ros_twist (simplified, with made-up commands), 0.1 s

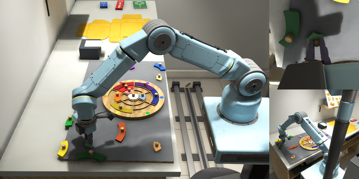R 655 155 42, 0 0 -100, 64 -77 0, 13. Base. Camera 468 958 859, 2 -81 -58, -100 -2 0

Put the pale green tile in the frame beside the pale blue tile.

twist: {linear: {x: -0.050, y: -0.075, z: 0.157}, angular: {x: 0.00, y: 0.01, z: -0.35}}
gripper: {position: 0.000}
cmd_vel: {linear: {x: 0.000, y: 0.000}, angular: {z: 0.00}}
